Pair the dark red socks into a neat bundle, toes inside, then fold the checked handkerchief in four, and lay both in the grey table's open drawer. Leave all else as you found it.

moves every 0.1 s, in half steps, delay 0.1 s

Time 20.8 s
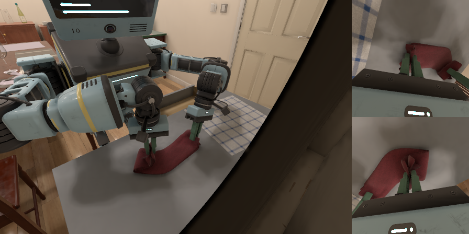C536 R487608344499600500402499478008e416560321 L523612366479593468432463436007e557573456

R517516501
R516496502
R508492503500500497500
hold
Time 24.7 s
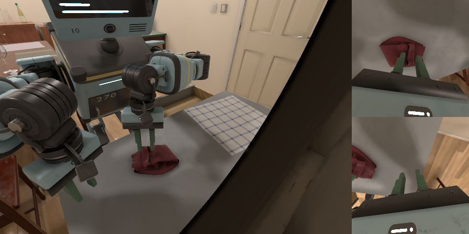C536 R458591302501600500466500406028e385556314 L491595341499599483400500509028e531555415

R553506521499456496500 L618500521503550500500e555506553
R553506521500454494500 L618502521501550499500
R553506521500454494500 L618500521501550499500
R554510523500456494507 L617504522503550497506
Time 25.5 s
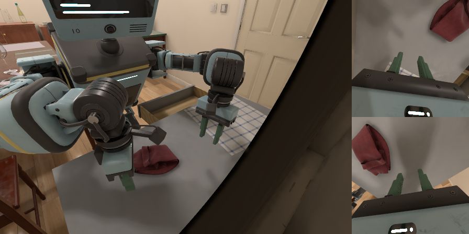C536 R482594312508600503533500405040e404559316 L543595351490599491434500575040e545559431

R538506517502468496500 L586500515500538497500
R527502511502478496500 L559500510500526497500
R514502506501488499500 L530500505501514499500
R504500502 L508500500
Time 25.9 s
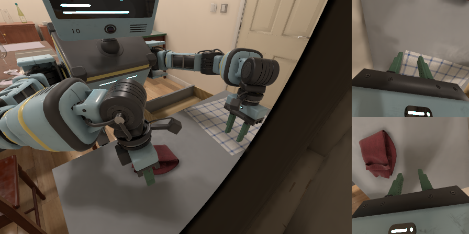C536 R488594315510599506549500413040e409559318 L556596354489599494450500586040e544558430

hold
L500500500
hold
B499502500
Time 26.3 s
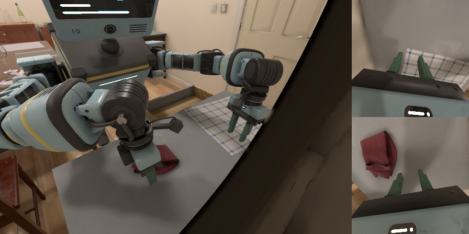C536 R488594315510599506549500413040e409559318 L557595354489599494451500587040e544558430

B499505500
B498509500
B497513500
B496516500
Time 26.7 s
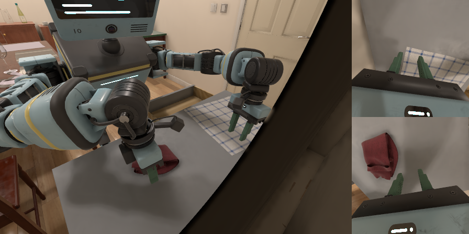C536 R490595317510599506549500413040e411559321 L558595356489599494451500587040e546558433

B495520500
B495523500
B494525500
B493528500
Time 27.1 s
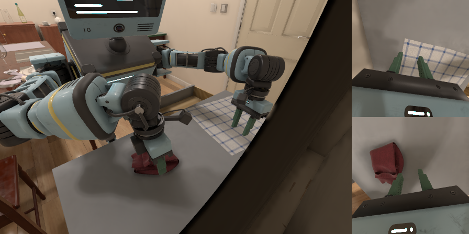C536 R496594325510599506549500413040e417559329 L564595363489599494451500587040e552558441

B493531500
B493533500
B492534500
B491535500
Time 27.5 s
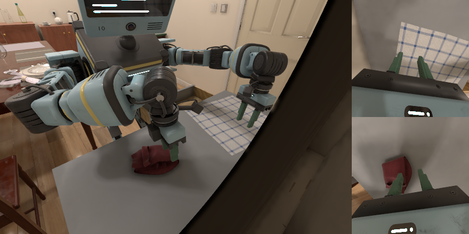C536 R505595338510599506549500413040e426559341 L574595376489599494451500587040e561558452

B491537500
B491538501
B491539501
B491539500
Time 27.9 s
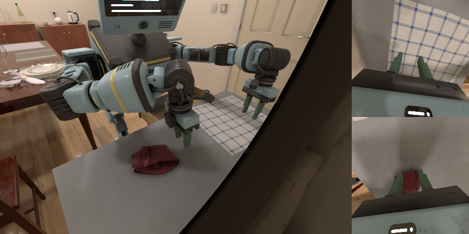C536 R516594352510599506549500413040e436559355 L584595390489599494450500587040e571558467

B491538500
B491537500
B492536500
B492535500
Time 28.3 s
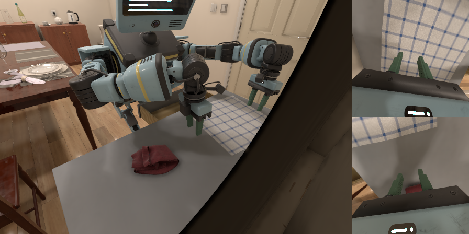C536 R525594365510599506549500413040e446559368 L594595404489599494450500587040e581558480

B492534500
B492532500
B493529500
B494526500
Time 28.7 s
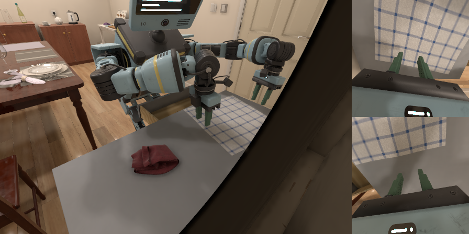C536 R534594377510599506549500413040e455559380 L602595416489599494450500587040e590558492

B495524500
B495521500
B496518500
B496514500
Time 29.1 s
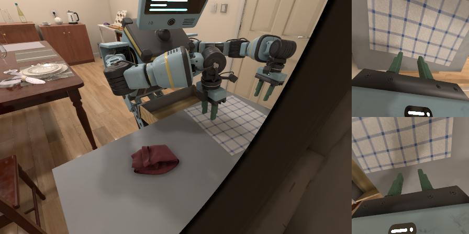C536 R540594385510599506549500413040e461559388 L608595424489599494450500587040e596558500

B497510500
B498507500
hold
hold
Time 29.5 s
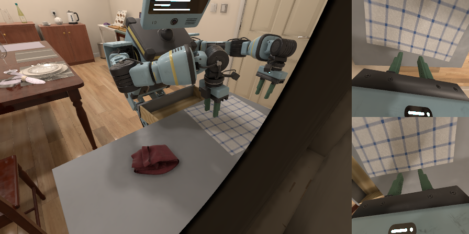C536 R542594387510599506549500413040e462559390 L610595426489599494450500587040e598558502

hold
R500518500 L499518499
R500536503 L497536500
R500556503 L497556500
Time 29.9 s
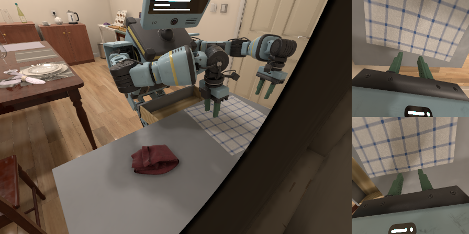C536 R542597387510599506549500413040e462561390 L610598426489599494450500587040e598560503

R499566501501500499500 L496566498
R499566501 L497566500
R499558501 L497556500500502500500
R500544503 L499544499
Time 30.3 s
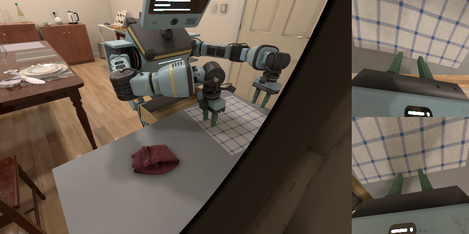C536 R542611388510599506549500413040e460568389 L609612426489599494451500587040e600568504

R500532500e496510498 L499532499
R500516500 L500516500e501502504
hold
hold
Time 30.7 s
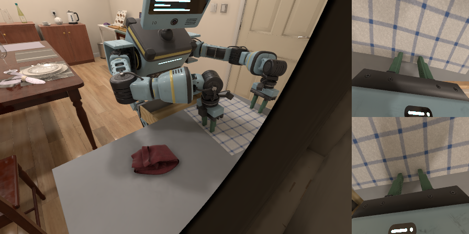C536 R541615388511599506549500413040e460569389 L609616426489599494451500587040e600569504

hold
R501508499501500499492 L500506500500500500492
R501508499500500497490 L500506500499500501490
R501508499500500497490 L501506499497500503490
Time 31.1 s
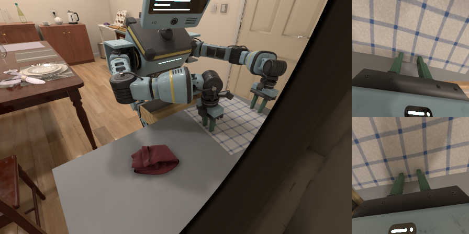C536 R542615388512599507549500413030e459569389 L609616426489599494451500587030e600569505

R501508499501500499490 L501506499498500504490
R500508497501500499500
R500508497501500499490 L501506499499500501490
R500508497500500497490 L501506499499500501490
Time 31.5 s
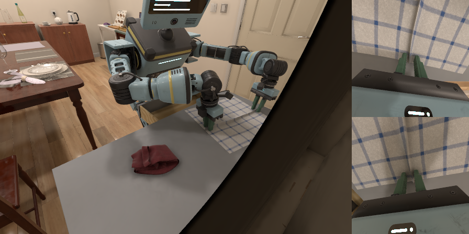C536 R542615388513599508549500413012e459570389 L609616426487599493451500587011e600569505

R500508497502502496496 L500506500500500503497
L500506500498500504500
R500506500501500499500
R500506500501500499500 L500506500500500503500
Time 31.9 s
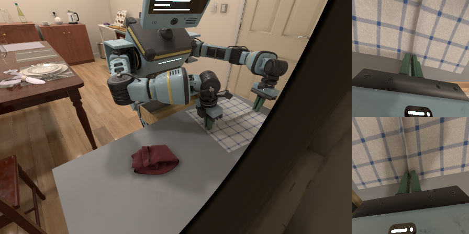C536 R542615388515598508549500413007e458570388 L609616426485599491451500587007e600570505

L500506500500500503500
R500506500501500499500
hold
hold
